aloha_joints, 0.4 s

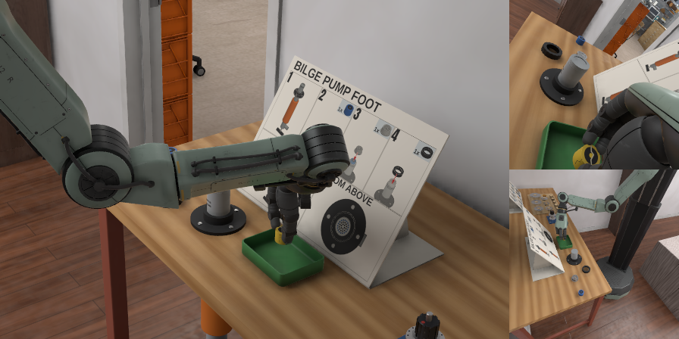R joints 58 26 70 39 -94 -86, 473 -387 75, 3 2 -100, 86 51 4, 23, tips 19 35 149, 31 77 150, 8 77 149, -13 52 67. Torso joints 779. Base. Camera -750 -735 918, 82 28 -50, 33 -94 3
[1.019, 0.446, 1.225, 0.688, -1.640, -1.498, 0.20, 0.019, 0.035, 0.149, 0.031, 0.077, 0.150, 0.008, 0.077, 0.149, -0.013, 0.052, 0.067, 0.779, 0.000, 0.000, 0.000]

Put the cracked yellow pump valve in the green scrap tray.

[1.020, 0.451, 1.152, 0.686, -1.588, -1.542, 0.07, 0.021, 0.047, 0.146, 0.030, 0.070, 0.148, 0.007, 0.072, 0.147, -0.013, 0.052, 0.067, 0.779, 0.000, 0.000, 0.000]
